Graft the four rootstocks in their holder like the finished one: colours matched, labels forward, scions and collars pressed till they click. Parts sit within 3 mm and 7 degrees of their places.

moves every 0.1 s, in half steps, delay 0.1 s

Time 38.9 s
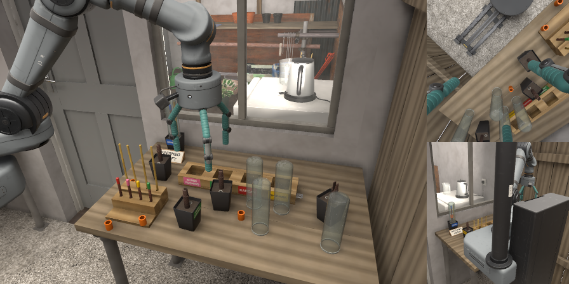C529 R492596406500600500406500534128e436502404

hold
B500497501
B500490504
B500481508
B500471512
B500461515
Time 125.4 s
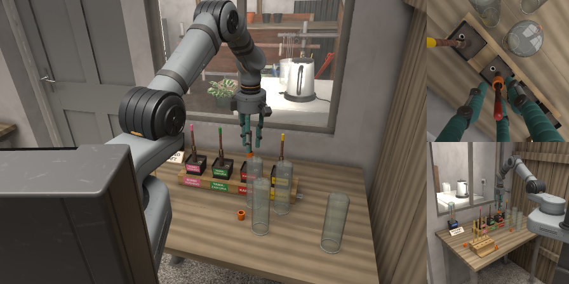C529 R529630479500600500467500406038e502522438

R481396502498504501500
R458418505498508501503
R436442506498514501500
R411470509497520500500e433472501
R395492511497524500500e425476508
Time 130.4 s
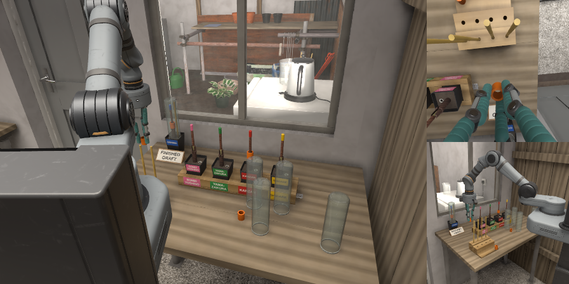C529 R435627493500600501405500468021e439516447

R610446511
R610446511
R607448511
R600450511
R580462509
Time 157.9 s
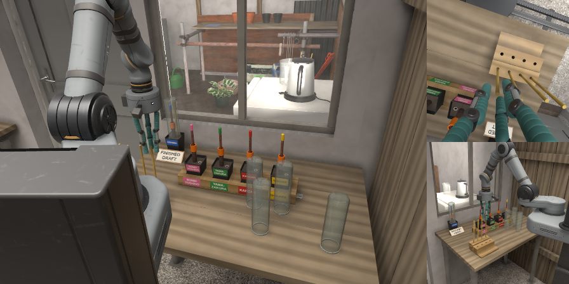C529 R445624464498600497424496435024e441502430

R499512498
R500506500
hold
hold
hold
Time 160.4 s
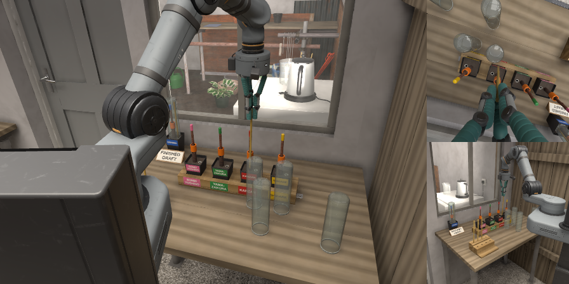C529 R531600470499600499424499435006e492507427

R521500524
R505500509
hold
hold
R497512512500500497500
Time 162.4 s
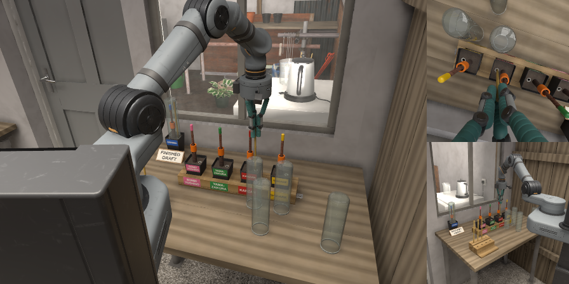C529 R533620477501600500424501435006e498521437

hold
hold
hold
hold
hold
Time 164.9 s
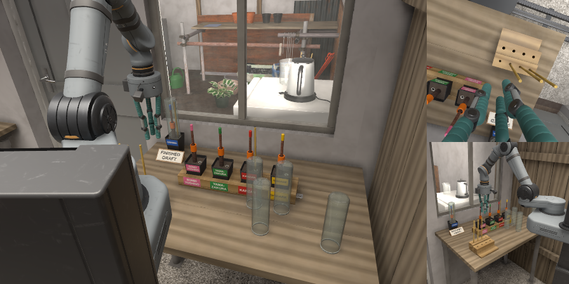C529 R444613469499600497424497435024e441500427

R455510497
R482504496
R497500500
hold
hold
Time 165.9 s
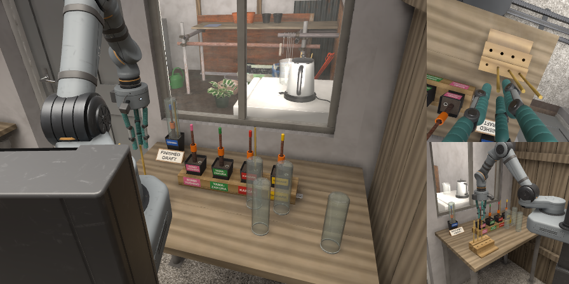C529 R436621468498600496424496435024e434503430

R499524498502500499482
R502512499
R502506499
R500502500
hold
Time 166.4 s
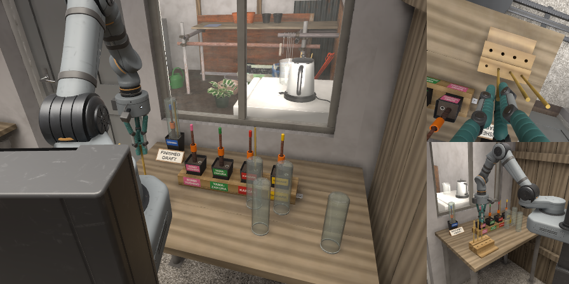C529 R436626468499600497424498435007e434506433

hold
R500472500
R501442502
R504414502
R510402503
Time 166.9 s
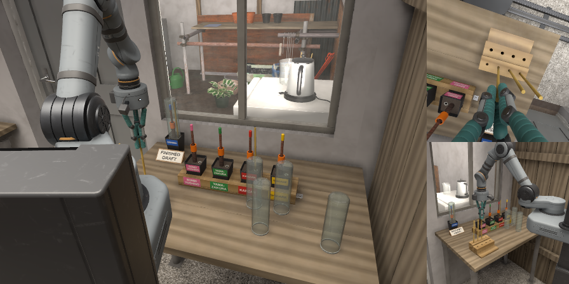C529 R436618468499600497424498435006e434503430

R528412506
R551434506
R581454506
R606470503500500500500
R620482498
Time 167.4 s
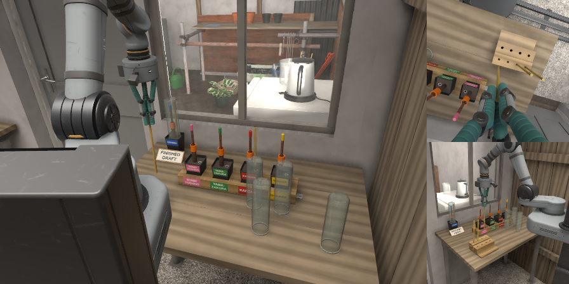C529 R449599469499600498424498435006e440495420

R623492496
R624498497502500499500
R624504503
R619506514e567522524
R618508528502500499500
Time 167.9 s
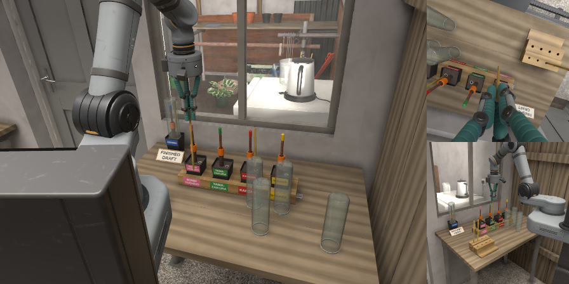C529 R483598469499600499424498435006e459496422

R610508547
R598508561
R574508556503500498500
R544506544
R517500525
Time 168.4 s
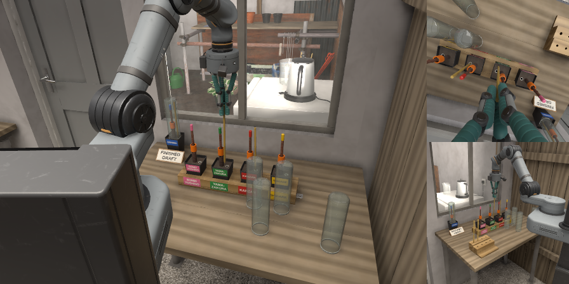C529 R508600481499600499424499435006e478507433

R502498509
hold
hold
R496514511
R492528522500500497500
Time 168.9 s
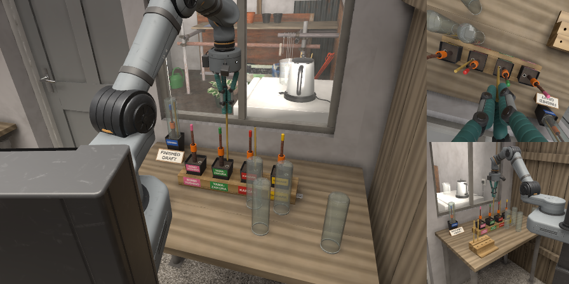C529 R509600483500600500424500435006e480509435

R492534519
R496534511
R500538503
R500542500500500500500
R500548500
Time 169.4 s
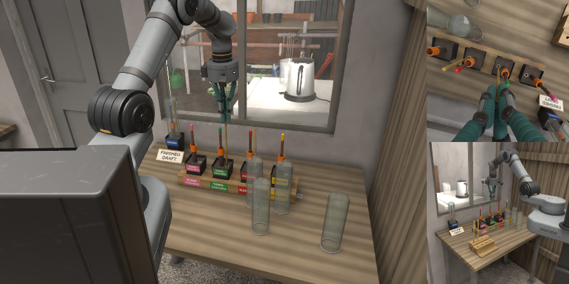C529 R508610486501600500424501435006e480513439

R498550501
R499538498
R498522497
R495512496
R495510496
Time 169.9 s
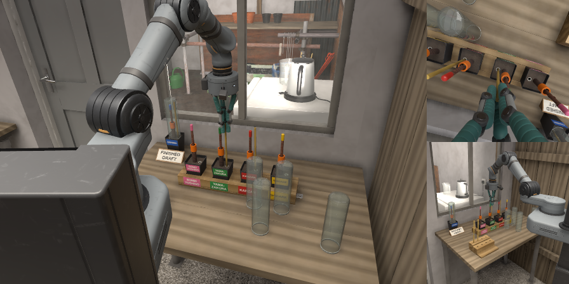C529 R508620486501600500424501435006e481517441

hold
hold
hold
R500502500500500500518
hold
hold
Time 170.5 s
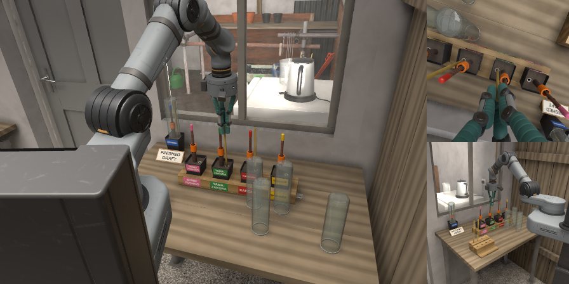C529 R507620486501600500424501435006e480517441

R500500500
hold
hold
R500486500
R500460500
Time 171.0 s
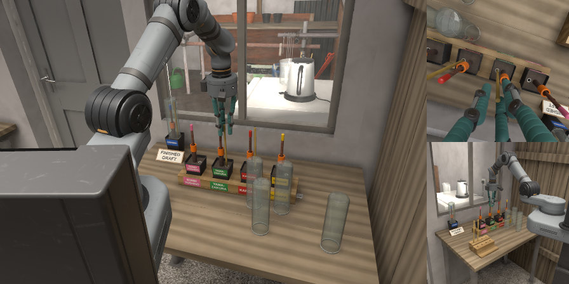C529 R507621486501600500424501435024e480517441

R493440498
R478434494
R453444488
R427460481
R404478471
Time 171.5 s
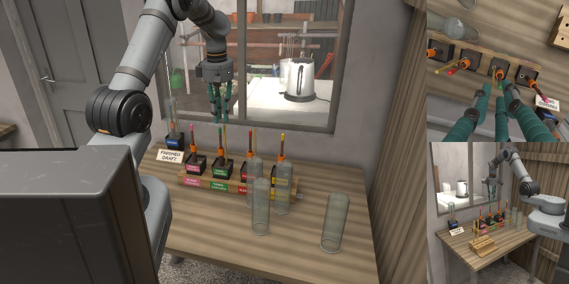C529 R502607485501600501424501435024e475509436

R392492465500500500500
R387504461
R385512460
R387518461e422484474
R387520466500500500500
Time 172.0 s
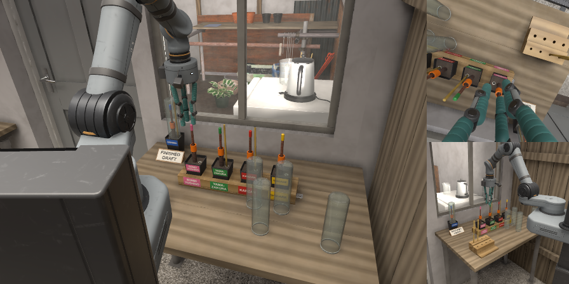C529 R473605476502600501424502435024e456500428

R383522470
R384522474
R384522481
R383522489501500502500
R398520496
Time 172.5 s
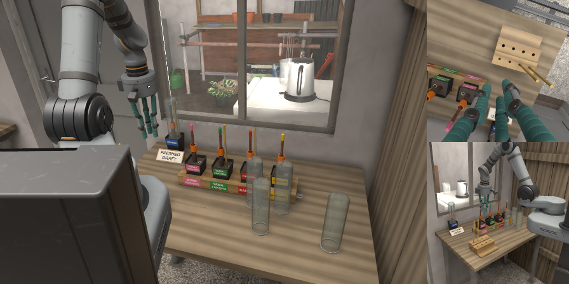C529 R442611468502600502424503435024e435498423

R424514500
R457508503
R482502503
hold
hold
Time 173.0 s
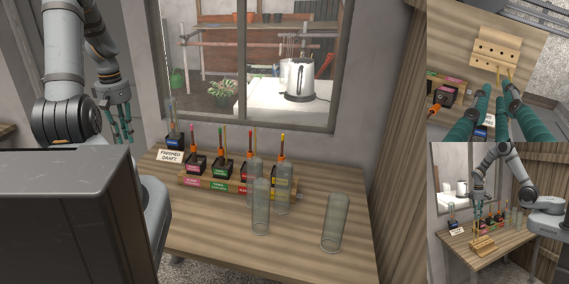C529 R425614468502600502424503435024e425500423

hold
R503516500
R503532500
R503544500
R501546502
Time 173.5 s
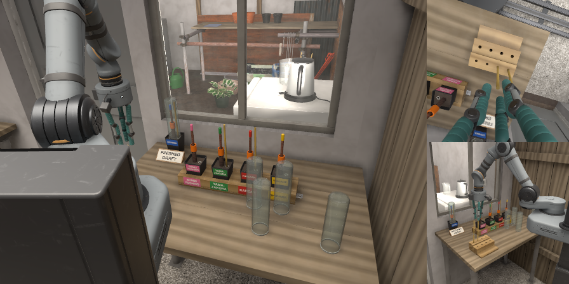C529 R425618468501600502424502435024e425501426

R500538500
R500524500500500500482
R500512500
R501504502
R500502500
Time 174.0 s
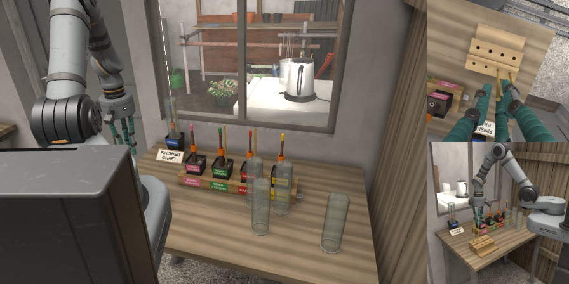C529 R425626468501600502424502435020e425505431

hold
hold
hold
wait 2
R500472500
R500442500
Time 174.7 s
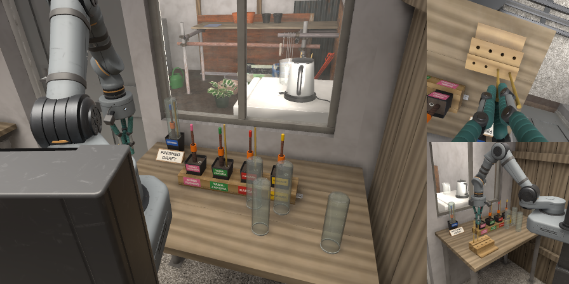C529 R425626468501600502424502435006e425505431

R500416500
R506404501
R523414507
R546432517
R576456527497500502500
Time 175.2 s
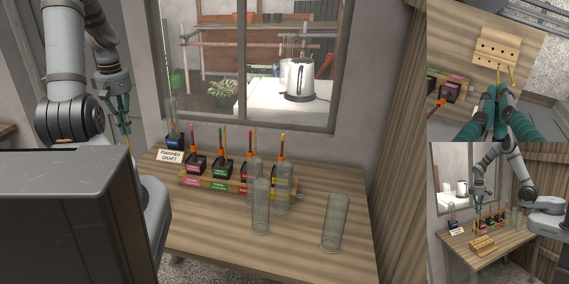C529 R427605469501600503424503435006e428496419

R600470534
R614484536
R617494536
R618500538499500498500e565524541
R614504543497500500500
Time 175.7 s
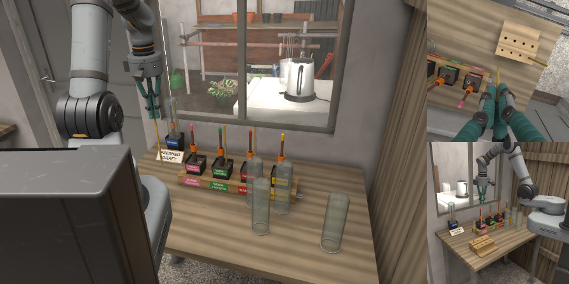C529 R453598477500600501424501435006e444497424

R610508551
R601510556
R578508548
R549504538
R520502520
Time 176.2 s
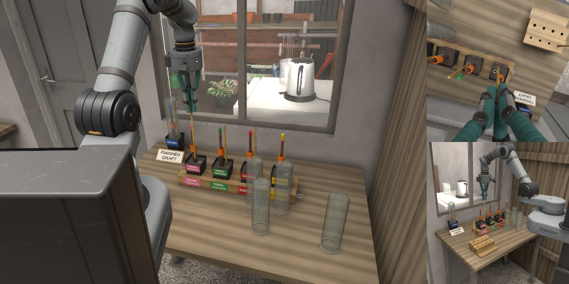C529 R481600490500600499424499435006e462507437

hold
R498500501
hold
R500502503
R496514511
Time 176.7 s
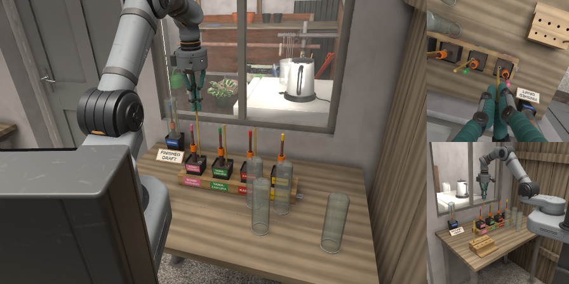C529 R483600492500600500424500435006e464509439

R492526519
R493534518
R499536511
R500538503500500500500
R500540500
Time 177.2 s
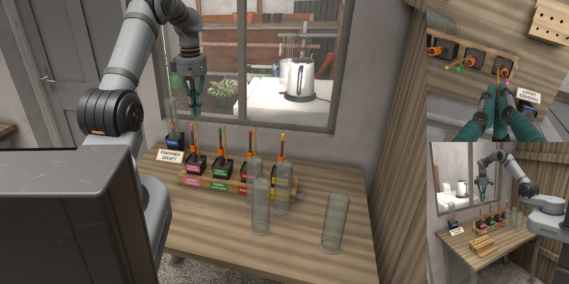C529 R482607496500600500424500435006e464513443

R500548500
R500550500
R496538498
R496520498
R495512496
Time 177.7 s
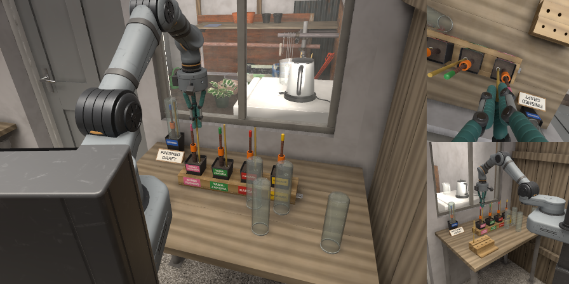C529 R482619496500600500424500435006e465518446

R495510496
hold
hold
hold
R500502500
R500500500498500501518
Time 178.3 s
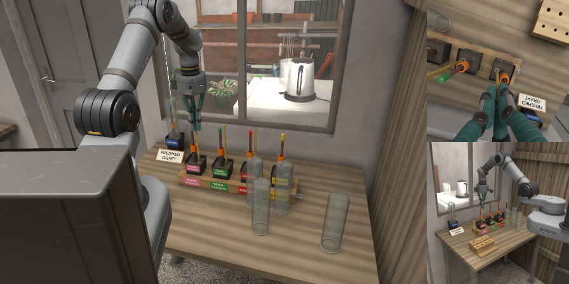C529 R481620495500600500424500435006e464518446

hold
hold
hold
hold
hold
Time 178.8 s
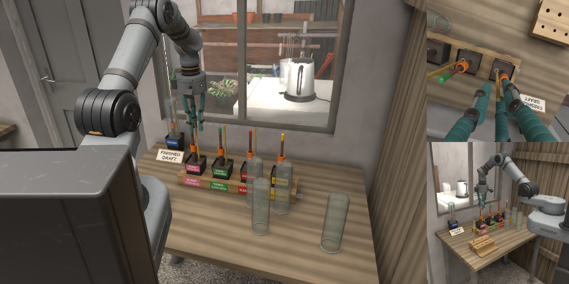C529 R481620495500600499424499435024e464518446

R500496500
R500470500
R499440498
R491420495
R477414490
R455430484
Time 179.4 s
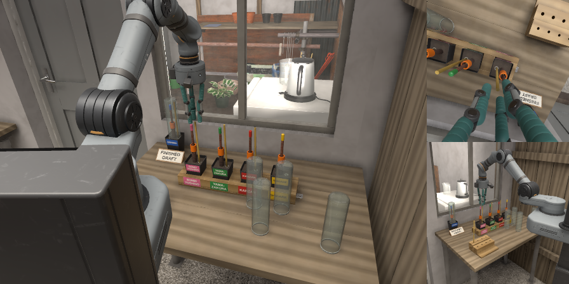C529 R480609495500600500424500435024e463513443

R434450477500500500500
R411476467
R399496462
R391514458500500503500e426478466
R386528457e425484469
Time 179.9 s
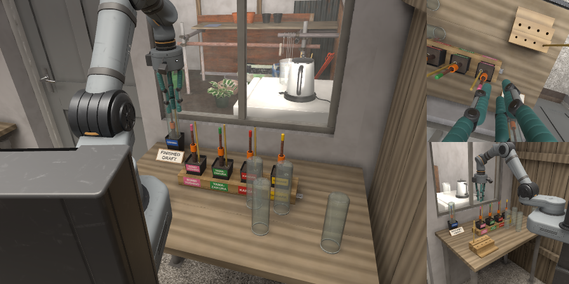C529 R461598488500600501424500435024e450503433

R386538457
R388544457500500500500
R390546459501500502500
R395546460
R416538467
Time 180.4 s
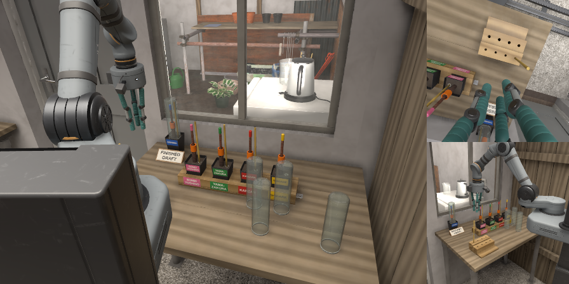C529 R431608477499600502424500435024e431500427

R440526478
R470514488
hold
hold
R501500502501500502500
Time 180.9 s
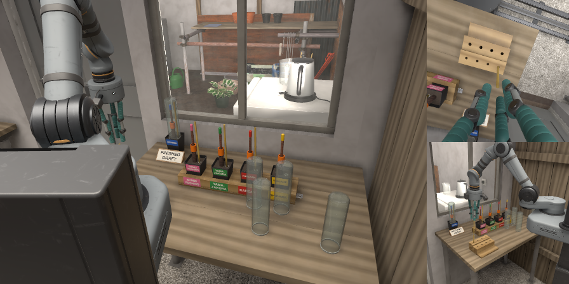C529 R417614471499600501424500435024e423502426

hold
hold
R500514500
R500530500
R498542501
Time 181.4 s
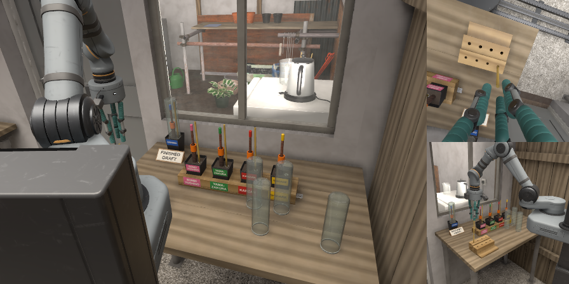C529 R417615471498600502424500435024e423502426

R498546501
R498538501
R500524500500500500482
R500512500
R500506500
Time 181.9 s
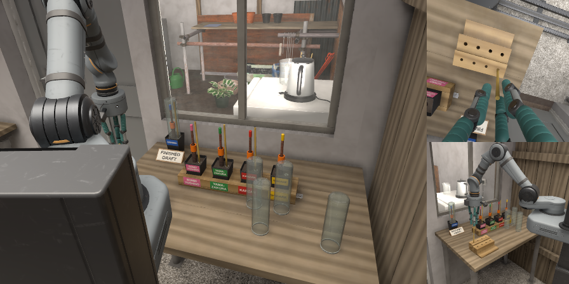C529 R417626472498600502424500435022e422507432

hold
hold
hold
R500470500
R502436499
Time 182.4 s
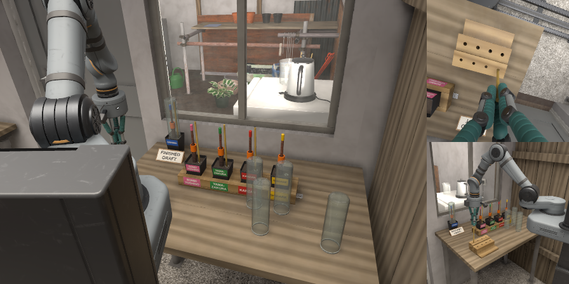C529 R417626472498600502424500435006e422507432

R506410498
R513400497
R542408498
R572428495
R601444493
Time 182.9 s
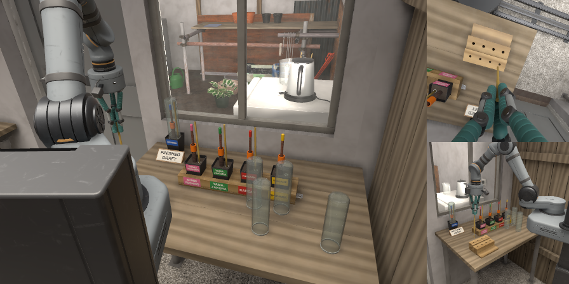C529 R421604471498600502424500435006e426497421

R620454488e557484479
R627464485
R626470483499500498500
R628474482498500497500
R629474481
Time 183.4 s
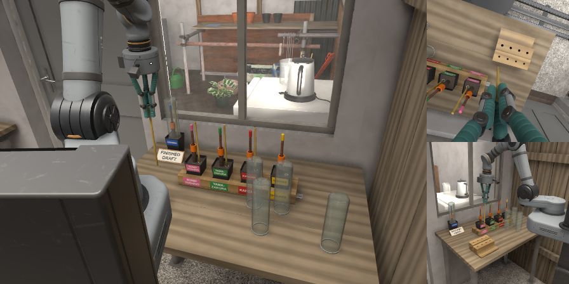C529 R451592467498600502424500435006e442492414

R628474482
R626476480
R628476482499500498500
R627476485
R627476488
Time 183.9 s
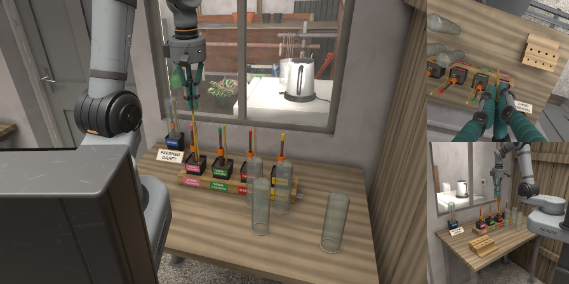C529 R486585462498600501424500435006e460492412

R627474490499500498500
R628474492
R629474496
R628478502
R629480509500500497500
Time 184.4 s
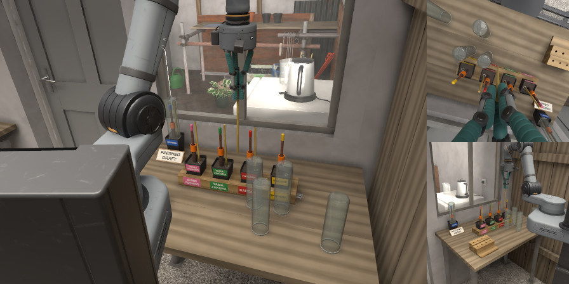C529 R521578459499600500424499435006e483496416

R625492514
R619506519
R604530523
R583552522
R555576518
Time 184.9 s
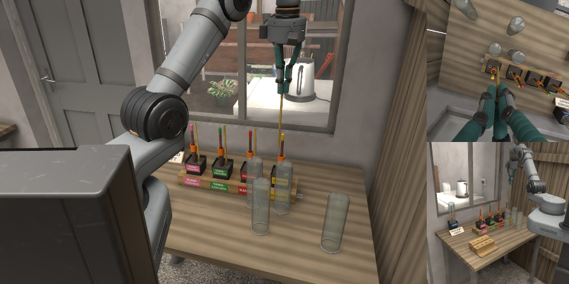C529 R553578462499600500424499435006e511513423

R531590514e515544519
R511584511e496528518
R502564509e490512510
R498536504e491500505
hold
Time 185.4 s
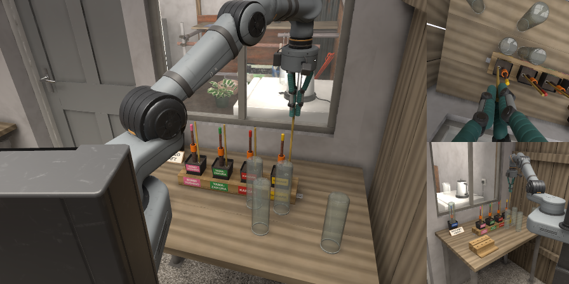C529 R561599465499600500424499435006e517524427

hold
hold
hold
hold
R497514510498500501500
